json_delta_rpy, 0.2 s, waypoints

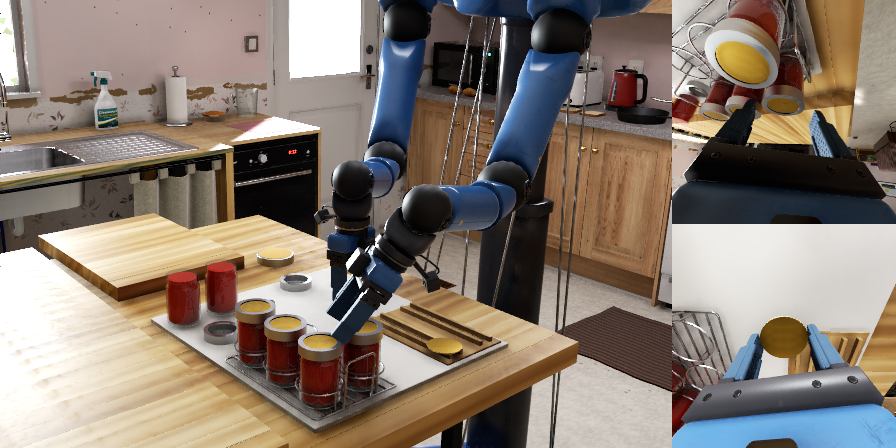R 518 92 76, -1 1 -100, -98 -19 0, 63. L 737 310 149, 47 -33 -82, 58 82 0, 76. Base. Camera 1488 1167 669, -62 -72 -30, -76 65 1

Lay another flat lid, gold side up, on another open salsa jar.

{"right": {"position": {"x": 41.4, "y": -48.1, "z": 20.3}, "rotation": {"roll": -0.5, "pitch": -0.1, "yaw": 10.8}, "grip": 0.64}, "left": {"position": {"x": -16.5, "y": 5.4, "z": 0.6}, "rotation": {"roll": -2.5, "pitch": -3.4, "yaw": 9.0}}, "base": {"forward": 0.3, "left": -0.1, "turn_left": 0.0}}
